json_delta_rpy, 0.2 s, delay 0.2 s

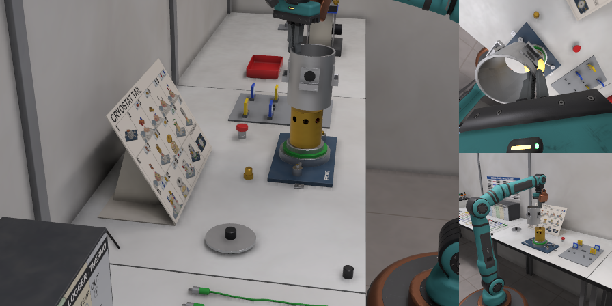R 503 -223 326, 1 0 -100, 65 -76 0, 5. Camera 953 1374 827, -16 -89 -44, -99 17 1

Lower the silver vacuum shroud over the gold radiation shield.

{"arm": {"position": {"x": -2.4, "y": -9.5, "z": -3.1}, "grip": 0.00}}
